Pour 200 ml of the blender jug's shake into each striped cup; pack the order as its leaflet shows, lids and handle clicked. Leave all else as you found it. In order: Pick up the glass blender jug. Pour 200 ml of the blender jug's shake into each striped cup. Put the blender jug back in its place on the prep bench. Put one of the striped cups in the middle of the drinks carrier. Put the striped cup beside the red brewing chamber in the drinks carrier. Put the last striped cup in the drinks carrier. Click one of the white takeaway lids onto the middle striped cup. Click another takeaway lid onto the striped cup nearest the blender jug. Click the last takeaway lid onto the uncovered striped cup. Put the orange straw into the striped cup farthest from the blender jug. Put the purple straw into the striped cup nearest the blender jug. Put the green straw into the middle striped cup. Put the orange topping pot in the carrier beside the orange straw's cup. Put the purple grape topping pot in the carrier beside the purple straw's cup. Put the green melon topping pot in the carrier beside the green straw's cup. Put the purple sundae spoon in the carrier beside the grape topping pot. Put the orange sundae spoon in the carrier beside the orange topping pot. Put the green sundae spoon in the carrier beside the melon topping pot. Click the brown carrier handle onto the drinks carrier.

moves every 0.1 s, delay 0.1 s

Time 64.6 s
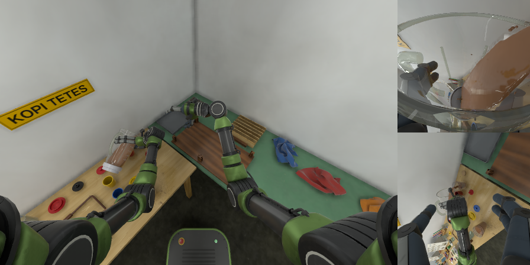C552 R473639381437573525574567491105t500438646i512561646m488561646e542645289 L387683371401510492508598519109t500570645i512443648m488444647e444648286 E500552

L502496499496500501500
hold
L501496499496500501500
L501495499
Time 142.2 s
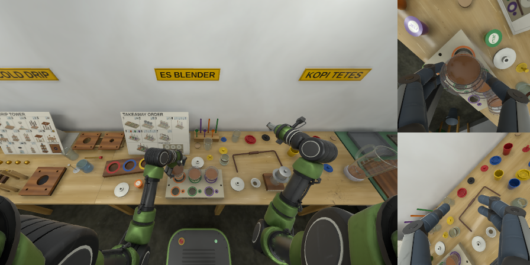C552 R591633355525573563576525440052t500465645i512534646m488534646e561658255 L470689335500600500570500571065t500542645i512460647m488460646e444659241 E500552

L500515498500500500500
L500517499
L500518499
L499517499
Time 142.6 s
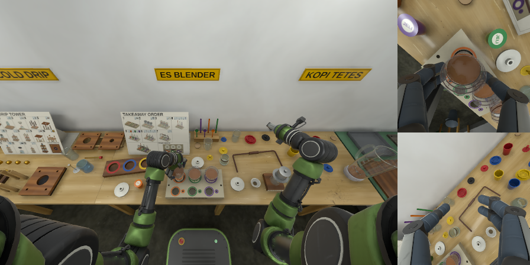C552 R591633355525573563576525440052t500465645i512534646m488534646e561658255 L470694335500600500570500571065t500542645i512460647m488460646e444659239 E500552

L499514499
L499510499
L500505499
L500502499
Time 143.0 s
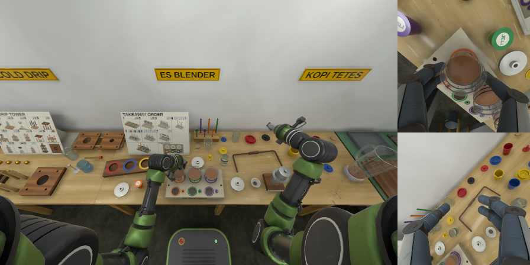C552 R591633355525573563576525440052t500465645i512534646m488534646e561658255 L470699335500600500570500571065t500542645i512460647m488460646e443659238 E500552

hold
hold
Lt500493500i500505500m500505500
Lt500498500i500502500m500502500
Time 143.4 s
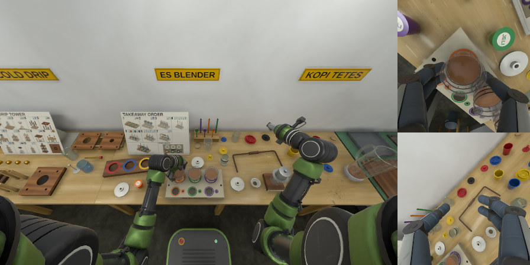C552 R591633355525573563576525440052t500465645i512534646m488534646e561658255 L470700335500600500570500571065t500542645i512460647m488460646e443659238 E500552

L499498499t500501500i500499500m500499500
Lt500502500i500498500m500498500
L500497499t500503500i500497500m500497500
L500496499t500504500i500496500m500496500
